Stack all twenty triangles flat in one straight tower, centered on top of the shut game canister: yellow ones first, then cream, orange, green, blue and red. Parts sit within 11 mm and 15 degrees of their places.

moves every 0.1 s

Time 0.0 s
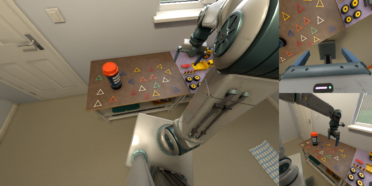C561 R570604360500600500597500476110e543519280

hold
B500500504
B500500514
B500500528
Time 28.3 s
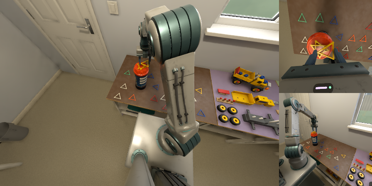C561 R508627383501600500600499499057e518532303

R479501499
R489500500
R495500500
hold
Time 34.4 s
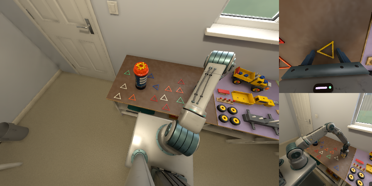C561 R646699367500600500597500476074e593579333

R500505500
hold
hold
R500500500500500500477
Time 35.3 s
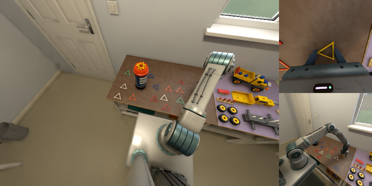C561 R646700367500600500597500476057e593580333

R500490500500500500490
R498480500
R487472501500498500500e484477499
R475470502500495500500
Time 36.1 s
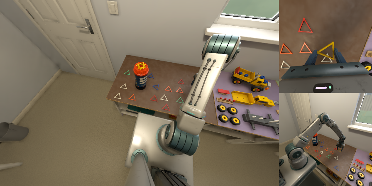C561 R626677369501600500600499491057e577559330

R455465504500491501500
R454466504500491501500
R453467504499491500500
R452468505499491500500
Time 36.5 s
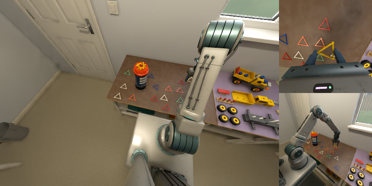C561 R606662371501600500600499504057e564546323

R451470505500491501500e468478483
R451471505500491501500
R450472505500491500500
R450472505500492500500
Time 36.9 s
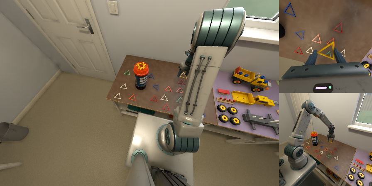C561 R585650373501600500598499517057e551536315

R449473505500492500500
R449475505499491500500
R448477505499491500500
R448477505500491501500
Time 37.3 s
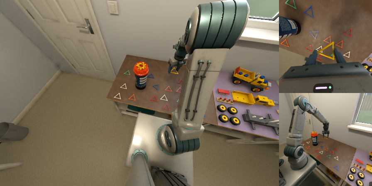C561 R563639375501600500596499530057e541531307

R447478505500491501500
R447480505500491500500
R446483506500491500500
R445484506500491500500e481498494
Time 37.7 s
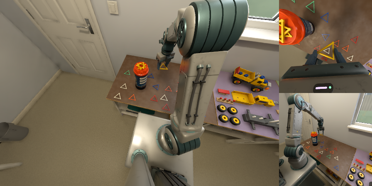C561 R540631377501600500591499542057e535528302

R444486506500491501500e481500496
R443488505500491501500
R444492505500491500500
R446494506500491500500
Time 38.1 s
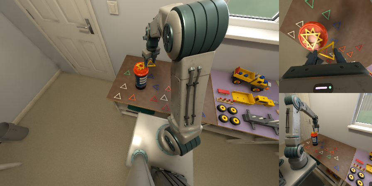C561 R519627379500600500585500552057e527529301

R453498505500492500500
R464500504500494500500
R478501502
R488501501500499501500
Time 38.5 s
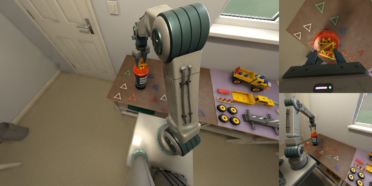C561 R502626381501600500580500560057e522531303

hold
R499500500
hold
hold
hold
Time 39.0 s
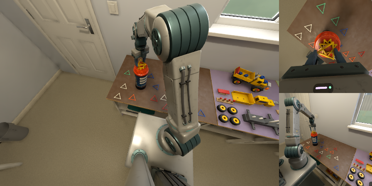C561 R502626381500600500580500560057e521532303

R500506500
R500512501
R500512501
R500507500500500500517
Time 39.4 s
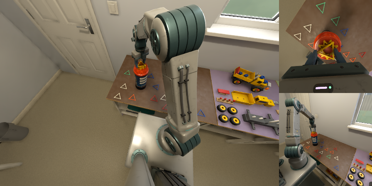C561 R501630381500600500580500560057e521533304

R500503499
hold
hold
hold
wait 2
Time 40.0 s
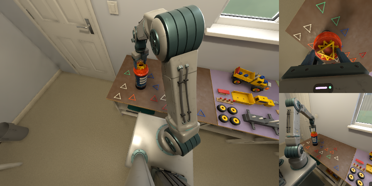C561 R501631381500600500580500560074e521533305

R500492500
R497485500
R484483499500501500500
R467488497500503500500
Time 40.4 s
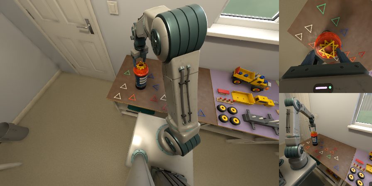C561 R499626381500600500580500559074e520532303

R453494496500505500500
R447500495500505500500e474510500
R446509495500505500500
R448519495500506500500
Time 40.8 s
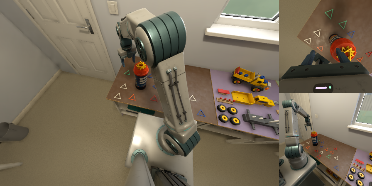C561 R478626379500600500585500553074e511536304

R454530496500506500500
R460538497500506500500
R467545497500506500500
R475549498501506500500
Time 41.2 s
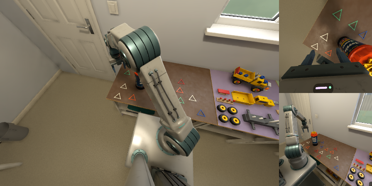C561 R462639378501600500589500546074e499546308

R482552498501506501500
R488554499500505501500
R494556499500505500500
R499556500500506500500
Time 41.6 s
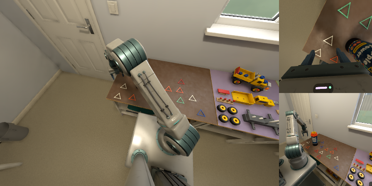C561 R454664377501600500592499538074e491557314

R503556500500506500500
R507554501501506501500e489528513
R509545501501505501500
R509533500500504500500
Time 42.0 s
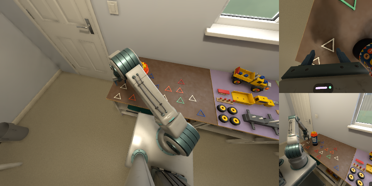C561 R457687377500600500595500530074e487569319

R507520501
R504511500
R502504500
hold
